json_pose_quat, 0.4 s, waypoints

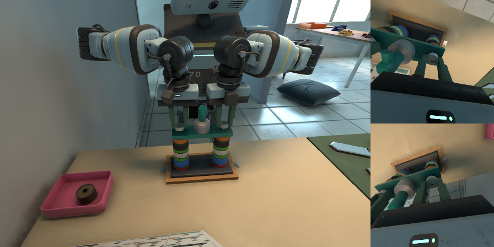R 538 -121 204, -1 0 -100, -6 -100 0, 27. L 538 19 202, 3 0 -100, -6 100 0, 27. Base. Camera 996 -117 511, -83 3 -56, 5 100 -2
{"right": {"position": [0.538, -0.121, 0.204], "rotation": [0.001, 1.000, -0.028, -0.007], "gripper": 0.027}, "left": {"position": [0.538, 0.019, 0.202], "rotation": [0.017, -0.030, 0.999, 0.000], "gripper": 0.027}, "base": [0.000, 0.000, 0.000]}

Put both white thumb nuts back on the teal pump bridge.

{"right": {"position": [0.540, -0.120, 0.203], "rotation": [0.003, 0.997, -0.078, -0.001], "gripper": 0.039}, "left": {"position": [0.535, 0.018, 0.201], "rotation": [0.009, 0.020, 1.000, 0.007], "gripper": 0.039}}
